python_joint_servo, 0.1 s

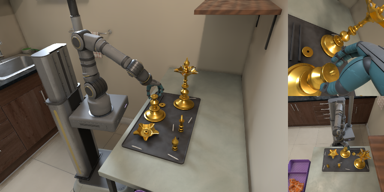R joints 22 -12 5 127 41 52 -79, 394 -2 141, -1 0 -100, 77 64 -1, 45, tips 12 10 104, 20 68 105, 6 68 106. Torso joints 465. Base. Camera 543 -799 660, -21 81 -54, 98 21 -6
arm.servo_j([0.384, -0.206, 0.080, 2.212, 0.724, 0.903, -1.387])
arm.gripper.move(0.045)
arm.move_thumb(0.012, 0.010, 0.104)
arm.move_index(0.020, 0.068, 0.105)
arm.move_middle(0.006, 0.068, 0.106)
torso.move(0.465)
base.move(0.000, 0.000, 0.000)

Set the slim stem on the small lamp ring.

arm.servo_j([0.391, -0.202, 0.072, 2.154, 0.699, 0.959, -1.367])
arm.move_middle(0.005, 0.068, 0.105)
